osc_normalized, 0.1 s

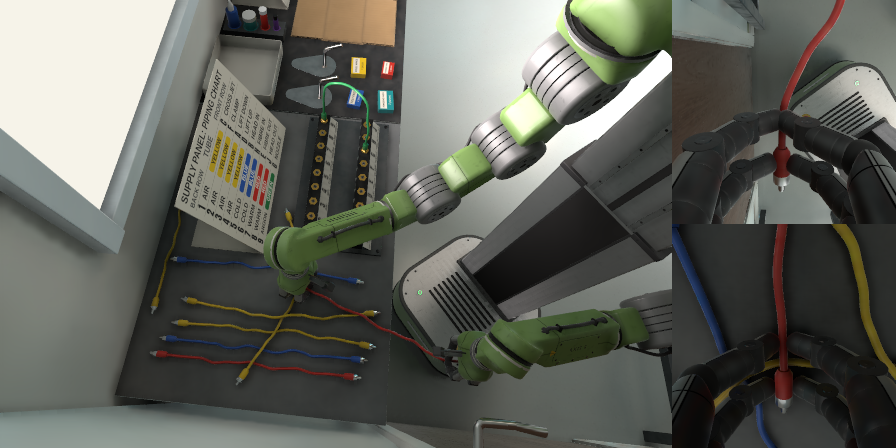R 561 -260 816, -2 4 -100, 86 51 1, 3, tips 19 -10 148, 18 10 148, -18 13 147, -18 -14 147. L 364 75 847, 3 -2 -100, -63 -78 0, 0, tips 18 1 145, 18 -7 147, -18 -12 146, -18 9 145. Base. Camera 647 -28 1776, -24 -31 -92, -83 55 3

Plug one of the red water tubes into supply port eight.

[0.000, 0.000, 0.000, 0.000, 0.000, 0.000, 1.00, 0.000, 0.052, -0.035, 0.000, -0.078, -0.054, 0.000, -0.088, -0.046, 0.000, 0.092, -0.049, 0.000, 0.000, 0.000, 0.000, 0.000, 0.000, 1.00, 0.000, 0.000, 0.000, 0.000, 0.000, 0.000, 0.000, 0.000, 0.000, 0.000, 0.000, 0.000, 0.000, 0.000, 0.000]
